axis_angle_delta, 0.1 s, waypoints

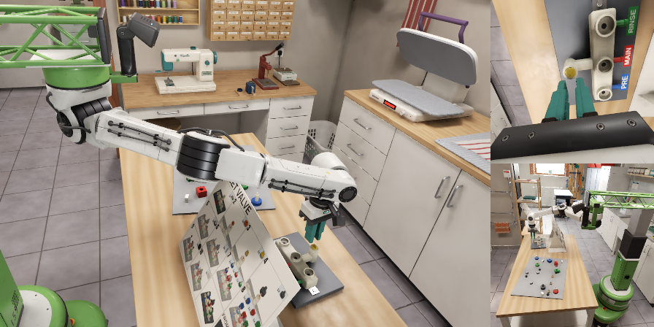R 899 -261 97, 0 0 -100, -98 -21 0, 16. Base. Camera 466 -865 769, 28 80 -53, 95 -29 7

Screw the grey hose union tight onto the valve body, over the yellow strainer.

position: -2.3 8.7 1.1; rotation: -0.01 -0.01 1.00 16.4; gripper: 5.2
base: 0.0 0.0 0.0
